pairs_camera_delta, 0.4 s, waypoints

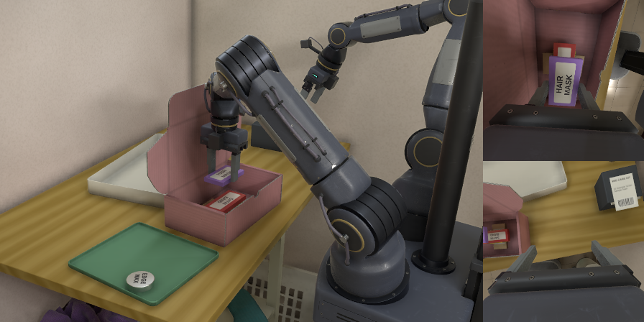R 186 -166 1549, -38 75 54, 52 -30 80, 110. L -47 31 1356, -4 93 38, 85 23 -47, 57. Base. Camera 1504, 4 -93 -38

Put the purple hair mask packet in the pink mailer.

R: position x=+0 y=+0 z=-1 | L: position x=+4 y=-3 z=+10 rotation rx=+0.2 ry=-0.4 rz=-0.2 grip=-3 | base forward=+0 left=+0 turn_left=+0.0
